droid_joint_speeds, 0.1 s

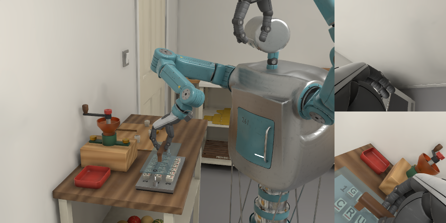R joints 116 26 -110 122 70 -97 135, 456 -138 967, 0 0 -100, 77 -64 0, 12, tips 15 34 124, 24 61 125, 7 62 125. L joints 147 40 -74 69 -90 115 -150, 451 300 1406, 0 0 -100, -100 0 0, 45, tips 15 -17 124, 21 -77 125, 4 -77 125. Torso joints 277. Base. Camera 985 899 1471, -45 -84 -30, -89 47 1

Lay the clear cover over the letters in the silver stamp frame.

[-0.06, -0.02, -0.03, -0.01, -0.06, 0.02, 0.03, 1.00, 0.000, 0.000, 0.000, 0.000, 0.000, 0.000, 0.000, 0.000, 0.000, 0.00, 0.00, 0.00, 0.00, 0.00, 0.00, 0.00, 0.53, 0.000, 0.000, 0.000, 0.000, 0.000, 0.000, 0.000, 0.000, 0.000, 0.000, 0.000, 0.000, 0.00]
